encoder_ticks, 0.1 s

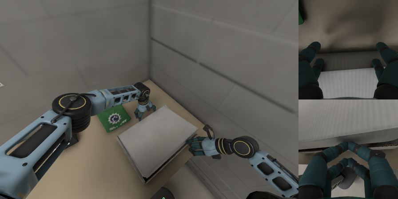R joints -42 48 11 131 72 -55 74, 325 -218 98, 31 58 -76, 53 -77 -37, 0, tips 18 -4 130, 19 5 130, -19 4 131, -19 -5 130. L joints 77 0 -110 47 -86 61 -6, 553 -6 58, 6 -8 -99, 56 -82 11, 100, tips 19 58 131, 19 -58 131, -19 -58 131, -19 58 131. Torso joints 780. Base. Head -3 49. Camera 130 -6 677, 66 -3 -75, -5 -100 0
1571,2590,2171,3533,2870,1426,2891,0,18,-4,130,19,5,130,-19,4,131,-19,-5,130,2920,2043,801,2586,1065,2737,1975,100,19,58,131,19,-58,131,-19,-58,131,-19,58,131,780,0,0,2048,2014,2603

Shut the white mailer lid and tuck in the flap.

1586,2589,2150,3519,2864,1432,2887,0,18,18,115,19,-29,105,-19,-30,105,-19,28,106,2920,2040,801,2585,1065,2738,1977,100,19,58,131,19,-58,131,-19,-58,132,-19,60,131,780,0,0,2048,2013,2603
